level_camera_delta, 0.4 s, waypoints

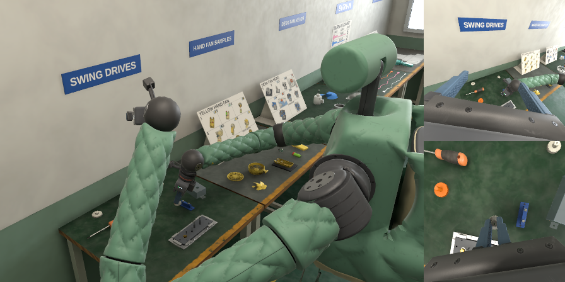R -147 929 1320, -33 94 9, 28 0 96, 12. L -181 432 1029, -29 39 87, 96 10 28, 110. Base. Camera 1022, 0 45 90, 100 0 0

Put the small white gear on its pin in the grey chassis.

R536506394501487500496 L499500499500500500500 B500500500
